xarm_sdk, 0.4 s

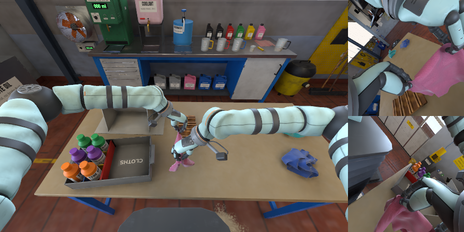R 311 -30 1047, 1 0 -100, -6 100 0, 0, tips 14 37 102, 18 49 105, 2 47 104. L 439 -21 1047, 0 -1 -100, -6 100 -1, 0, tips 14 -39 102, 19 -46 104, 4 -44 104. Base. Head 0 45. Camera 87 0 1504, 69 0 -72, 0 -100 0
right.set_servo_cartesian([311.2, -29.8, 1046.5, -179.8, 0.3, -176.6])
right.set_gripper_position(0)
right.move_thumb(13.9, 37.3, 102.4)
right.move_index(17.8, 48.8, 105.1)
right.move_middle(1.7, 47.0, 104.2)
left.set_servo_cartesian([439.3, -21.1, 1046.6, -179.6, -0.1, -176.3])
left.set_gripper_position(0)
left.move_thumb(13.7, -38.5, 102.1)
left.move_index(19.0, -46.1, 104.2)
left.move_middle(4.3, -44.2, 103.9)
base.move(0.0, 0.0, 0.0)
head.move(0.1, 45.0)

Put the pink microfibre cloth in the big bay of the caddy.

right.set_servo_cartesian([314.3, -21.5, 1043.2, -179.7, 0.3, -176.6])
right.move_thumb(17.7, 67.4, 83.3)
right.move_index(16.2, 25.0, 92.8)
right.move_middle(3.7, 36.8, 99.1)
left.set_servo_cartesian([442.5, -12.8, 1043.2, -179.6, -0.1, -176.3])
left.move_thumb(17.9, -67.1, 83.2)
left.move_index(16.3, -26.6, 93.8)
left.move_middle(4.1, -34.9, 98.4)
base.move(0.0, -0.1, 0.0)
